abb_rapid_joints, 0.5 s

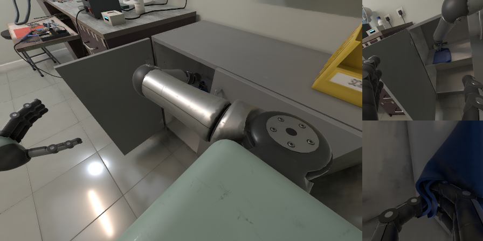R joints 88 -7 118 81 4 2 94, 588 -703 498, 21 -82 -54, -3 54 -84, 0, tips 0 1 141, 23 16 147, 0 18 149, -23 15 147. L joints 32 46 -20 117 -49 19 128, 527 51 727, 22 -97 -8, -89 -16 -43, 126, tips 0 76 145, 23 -74 147, 0 -74 147, -23 -74 147. Torso joints 310. Camera 109 -53 1031, 45 -44 -78, -69 -72 0
T_ROB_R: MoveAbsJ [88.2,-6.8,118.4,80.7,3.8,1.6,94.3], vmax, fine, tool0;
T_ROB_R: g_MoveTo 0.0;
T_ROB_R: Set_thumb [0.0,1.5,141.3];
T_ROB_R: Set_index [23.0,15.9,147.3];
T_ROB_R: Set_middle [0.0,18.4,149.3];
T_ROB_R: Set_ring [-23.0,14.6,146.9];
T_ROB_L: MoveAbsJ [32.1,45.8,-19.8,116.9,-49.1,18.8,127.8], vmax, fine, tool0;
T_ROB_L: g_MoveTo 126.1;
T_ROB_L: Set_thumb [0.0,75.8,144.9];
T_ROB_L: Set_index [23.0,-74.1,146.5];
T_ROB_L: Set_middle [0.0,-74.1,146.5];
T_ROB_L: Set_ring [-23.0,-74.1,146.5];
Set_torso [310.2];

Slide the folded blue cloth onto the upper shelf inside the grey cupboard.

T_ROB_R: MoveAbsJ [86.6,-5.6,117.7,77.9,2.6,2.4,94.2], vmax, fine, tool0;
T_ROB_R: g_MoveTo 0.1;
T_ROB_R: Set_thumb [0.0,17.6,130.5];
T_ROB_R: Set_index [23.0,14.8,147.0];
T_ROB_R: Set_middle [0.0,-4.2,140.2];
